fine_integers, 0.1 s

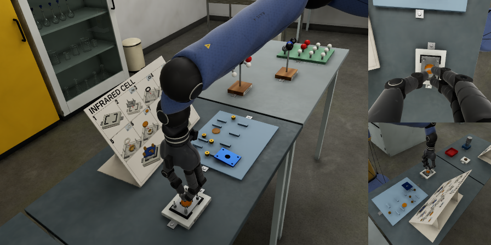R 821 262 71, 1 0 -100, -100 10 -1, 3, tips 0 -14 178, 15 12 179, -15 12 179. Camera 490 718 684, 46 -69 -57, -86 -49 -10
82102,26227,7065,-21040,23229,-117,317,0,-1377,17754,1517,1216,17897,-1517,1164,17883

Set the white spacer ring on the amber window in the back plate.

82073,26171,6926,-21120,23203,-158,0,0,-673,17488,1517,737,17708,-1517,678,17709
